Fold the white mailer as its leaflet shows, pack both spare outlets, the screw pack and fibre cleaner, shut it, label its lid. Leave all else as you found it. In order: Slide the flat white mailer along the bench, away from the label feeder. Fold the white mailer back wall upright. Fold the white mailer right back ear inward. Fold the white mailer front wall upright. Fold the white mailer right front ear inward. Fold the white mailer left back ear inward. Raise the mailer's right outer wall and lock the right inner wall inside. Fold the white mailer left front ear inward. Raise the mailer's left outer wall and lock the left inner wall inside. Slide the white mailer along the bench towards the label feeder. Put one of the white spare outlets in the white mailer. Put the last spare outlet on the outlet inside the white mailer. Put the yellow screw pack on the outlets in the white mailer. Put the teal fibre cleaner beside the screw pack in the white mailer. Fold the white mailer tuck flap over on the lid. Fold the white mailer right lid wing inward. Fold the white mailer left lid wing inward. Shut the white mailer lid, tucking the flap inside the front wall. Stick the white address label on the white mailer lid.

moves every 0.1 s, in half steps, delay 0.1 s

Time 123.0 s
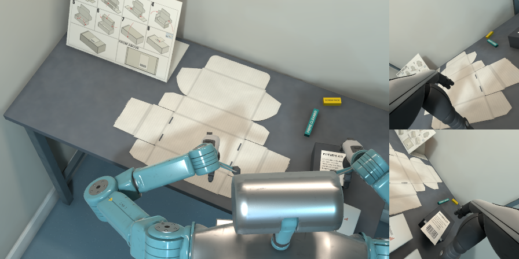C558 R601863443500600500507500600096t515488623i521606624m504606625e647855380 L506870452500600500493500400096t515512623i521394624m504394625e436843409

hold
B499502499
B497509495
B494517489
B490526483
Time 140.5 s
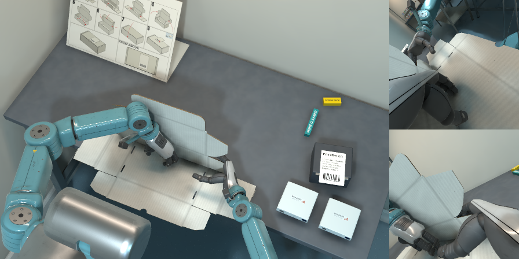C558 R499895462412524541543501590070t515504624i521588625m504590625e545878350 L463908476478596517412473538049t515485624i521423626m504420625e386852458

R519510551465500516500t501522498i500485499m500492499 Li500488500
R519514546465500516500t501522498i500484499 Li500488501
R521516545466500518500t500492500i500502500m500499500 Li499488501
R525516541470502516500t499487501i500506501m500499501
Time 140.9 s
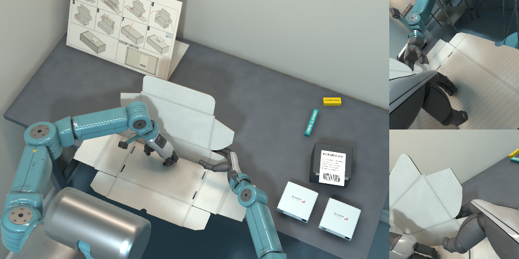C558 R503896470409523536541525588040t516525623i521577625m504583624e544872360 L463908476478596517412473538049t515485624i521422625m504420625e386852458

R539510518486506498500t499481501i500514500m500505501 Li499488501
R553504491502508479500t500489500i500511499m500505500
R563504478510510469500t500493500i500509499m500505500 Li499487501
R563506480513508466500i500503500e540478462
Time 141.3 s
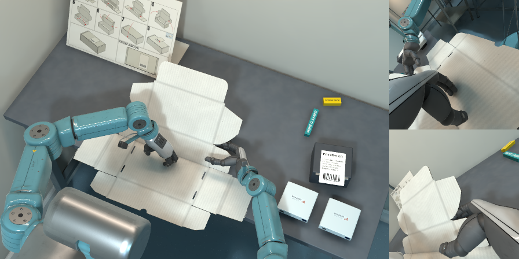C558 R510898473411527536544534583065t515508624i521589625m504586625e544868364 L462908476478596517412473538050t515485624i521422625m504420625e386852458

R564508486513508466500i500498501e532480470
R566510494512508468500i500496501e522486477 Li500487501
R563516502512508468500i500496500e511494486
R560522510514508467500e503498497 Li500486501
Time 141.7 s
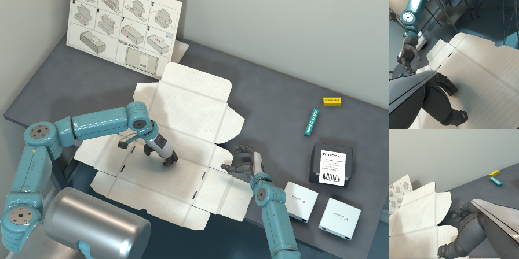C558 R524900470422544545555514582070t515505624i521591625m504589625e551864357 L462908476478596517412473538050t515485624i521422625m504420625e386852458

R557526518514508467500e495504504
R554528526512508468500e487510515
R550532532511510466500e477516522
R544532535512510468500e470522525
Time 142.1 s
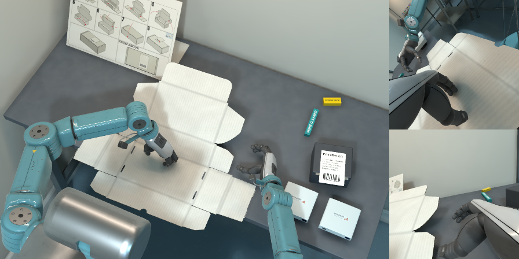C558 R535904472435554553560494580069t515505624i521588625m504589625e550865358 L462908476478596517412473538050t515485624i521421625m504420625e386852458

R528522522507506481500e477518517
Re493508508
Li499486500
R500504504500500500500
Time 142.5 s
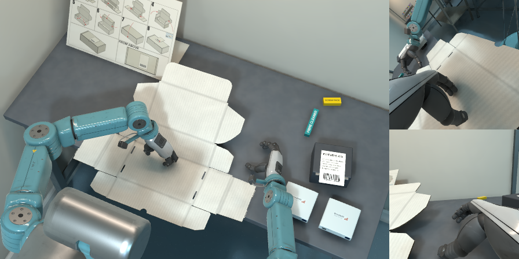C558 R543909477448561560562478576069t515505624i521588625m504589625e546869361 L462908476478596517412473538050t515485624i521421626m504420625e386852458

Li499485500
hold
R502504504
hold
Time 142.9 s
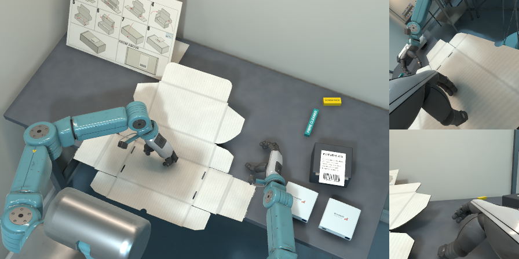C558 R543909477448561560562478576069t515505624i521588625m504589625e545869361 L462908476478596517412473538050t515485624i521421625m504420625e386852458

R487504510t500497500i500503500m500503500
R464504523502498499500 Li500485500
R445504534503496497500
R442506537
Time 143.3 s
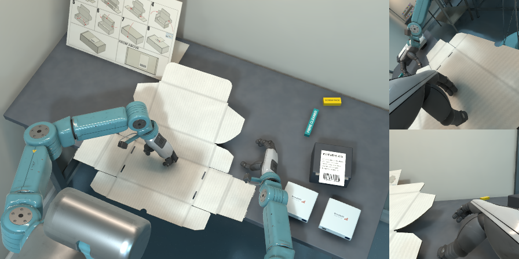C558 R540909479448561560561478576072t515503624i521590625m504591625e545868363 L462908476478596517412473538050t515485624i521421625m504420625e386852458

R452500524497496503500 Li500485500
R470492501492490512500
R483484486489484518500e521474497
R483484488487482524500e509488500
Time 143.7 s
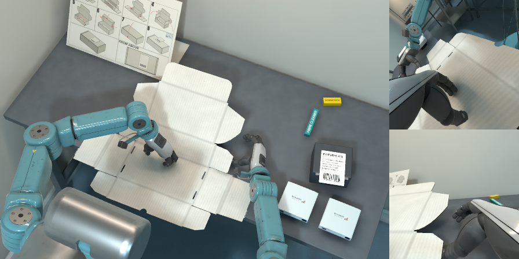C558 R529907482442560555557482580074t514503624i521591625m504591625e541869367 L462908476478596517412473538050t515485624i521421625m504420625e386852458

R480482494486482528500 Li499484500
R478484495485482531500
R479488497485482531500t501499500
R478492499482482528500t502499500
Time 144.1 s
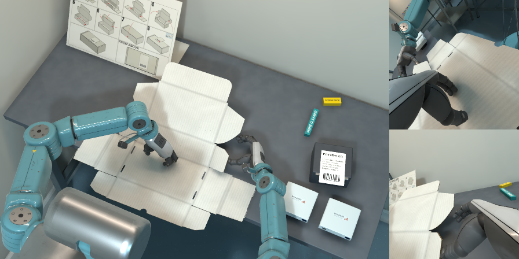C558 R524903479424551540548501588074t514503624i521591625m504591625e541868368 L462908476478596517412473538050t515485624i521421625m504420625e386852458

R475498503481484526500
R473500504479486525500
R469504503479488525500
R460508505480492523500t502498500
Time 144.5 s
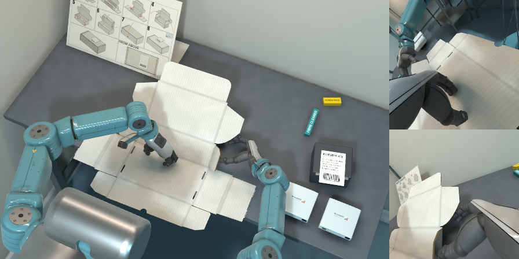C558 R518901478411539525535522591073t515503624i521591625m504591625e536866375 L462908476478596517412473538050t515485624i521421625m504420625e386852458

R458510504482496519500t501504500i500495500m500496500
R466508498487496515500t500505500m500495500
R475508494492496510500t500502500i500498500m500499500
R479508492494494507500t500509500i500494500m500497500
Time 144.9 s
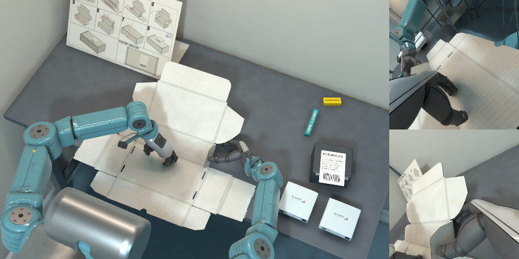C558 R510902477406529517527536589066t516506624i521587625m504588625e531865379 L462908476478596517412473538050t515485624i521421625m504420625e386852458

R481506491494494507500t501519499i500487500m500494499
R486504493495494504500t501529496i500480499m500489499
R491504495t502529494i500480497m500489498
R492504497t502525492i500479495m500486498
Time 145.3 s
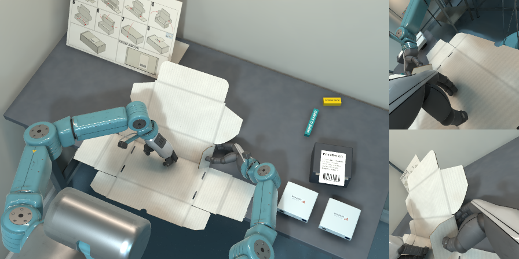C558 R506902475404526512522540589035t516527623i521575625m504580624e531866379 L462908476478596517412473538050t515485624i521421625m504420625e386852458

R493506494t501516495i500482496m500487498
R492504493t500505500i499488498m500491500
R492506493t499496503i499494500m500497501
R490506493t499493503i499496500m500499501
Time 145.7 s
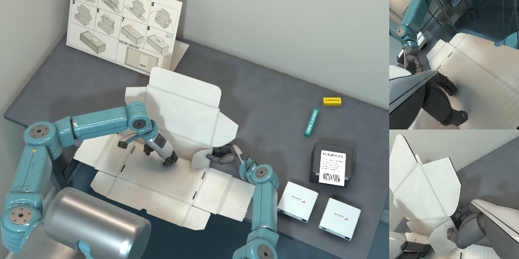C558 R505902474404526513522540589009t517542619i521564623m504567623e533867376 L462908476478596517412473538050t515485624i521421625m504420625e386852458

R489508494498498501500t499493503i500498500m500500501
R489506494t499494502i500499500 Li500483500
R488504492504500500500t500499500
R484504494516500497500t501503499i500499500
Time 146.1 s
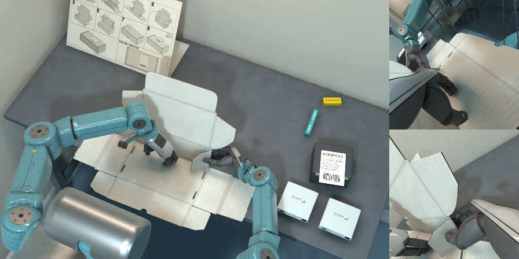C558 R503902472404526512522540589017t515534623i521565624m504566624e535869374 L462908476478596517412473538050t515485624i521421625m504420625e386852458

R482504495525502493500t501503499i500499500m500501500e509524472
R479504497530502493500t501501499i500500499m500501499e505526472
R481504498528502494500t499495502i500499500m500500501e498528477
R481504502522500495500t500500501i500494499m500497500e491526484 Li499483500
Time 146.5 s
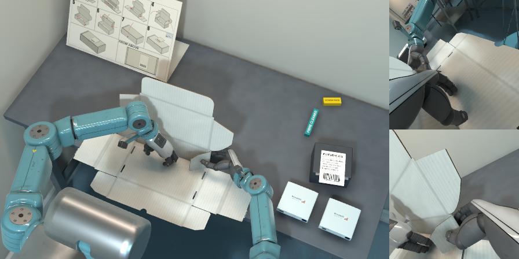C558 R501902470406527519525522594017t516536621i521568625m504568624e537873368 L462908476478596517412473538050t515485624i521421625m504420625e386852458

R484504503516500497500t501508499i500488498m500495500
R482504504514500498500t502516495i500485496m500494498
R485502505514500496500t502520492i499484495m500493498
R485502507508498498500t502518492i499485495m500494498
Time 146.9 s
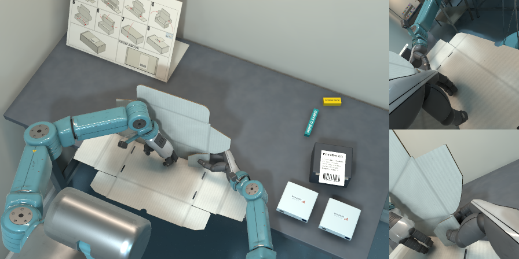C558 R499903471407528524527510596006t516541621i521562624m504563624e535878365 L462908476478596517412473538050t515485624i521421625m504420625e386852458

R489502509t502515493i499485495m500493498
R489502509
R487502510t502516493i500484494
R485502511t502515494i500485495
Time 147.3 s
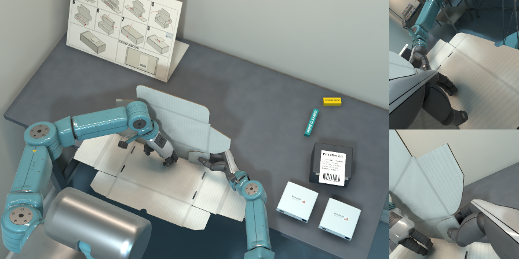C558 R499903472407527524527507596001t516543620i520560623m504560623e534879366 L462908476478596517412473538050t515485624i521421625m504420625e386852458

Rt501513494i500487496m501497499
R484502507t501512495i500488496
Rt500510496i500490497m500498500
Rt500509497i500491497m500499500 Li499482500
Rt500508497
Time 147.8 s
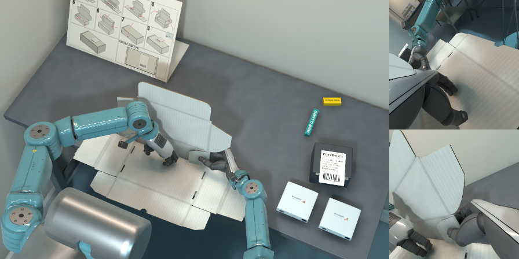C558 R499903472407527524527508596001t516543621i521560624m504559623e533878367 L462908476478596517412473538050t515485624i521422625m504420625e386852458

Rt500507498i500492498 Li499481499
Rt500506498
hold
Ri500493498m500500499
Rt500505498
Li499481500
R485502505t500503499i500496499
R486502502t500501500i500499500
R487502500t500499500i500501500m500501500
R492502497t500498500i500501500m500501501
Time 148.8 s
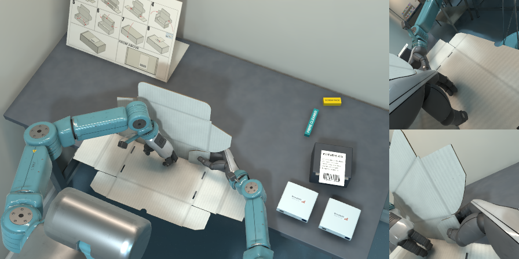C558 R498903472407527524527507596004t516542621i521561624m504560623e533878367 L462908476478596517412473538050t515485624i521421625m504420625e385852458

R496502495t500498500i500501499m500502500
R498502495t500498500
R500504496t500495501i500501500m500503500
R504504494t500486502i500505500m500507501
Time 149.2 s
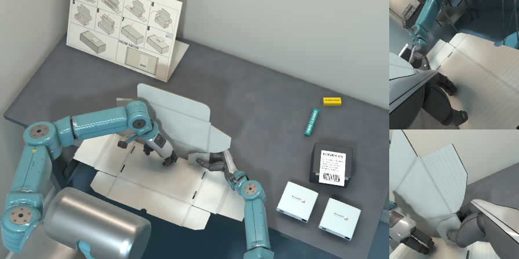C558 R497902471407527524527507596010t516540622i521566625m504564624e534879366 L462908476478596517412473538050t515485624i521421625m504420625e385852458

R507504492t500483502i500506500m500508501
R509504491t500483502i500504500m500506501
R514502492t500490501i500503500m500505501 Li500482499
R523502487t500497500m500504500
